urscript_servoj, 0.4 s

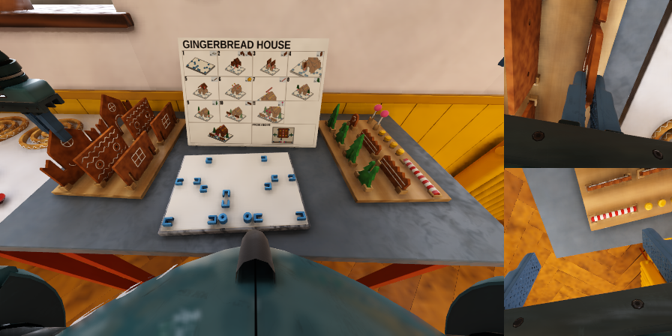R joints 165 61 -133 92 -57 116 -64, 352 -392 287, -1 1 -100, 100 0 -1, 110. L joints 134 71 -124 88 103 -98 11, 436 466 117, 1 0 -100, 4 100 0, 7. Torso joints 249. Base. Head 1 47. Camera 109 1 357, 69 1 -73, 1 -100 0
servoj([2.8801, 1.0637, -2.3189, 1.6085, -0.9937, 2.0161, -1.1244]) # right
rq_move(0) # right
servoj([2.3363, 1.2409, -2.1648, 1.5359, 1.7906, -1.7094, 0.1947]) # left
rq_move(239) # left
set_torso([0.249])
set_base([0.000, 0.000, 0.0000])
set_head([0.0146, 0.8145])

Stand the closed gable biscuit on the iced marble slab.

servoj([2.3676, 1.2130, -2.1261, 1.4954, 1.8101, -1.7823, 0.1880]) # left
rq_move(238) # left
set_head([0.0156, 0.8131])
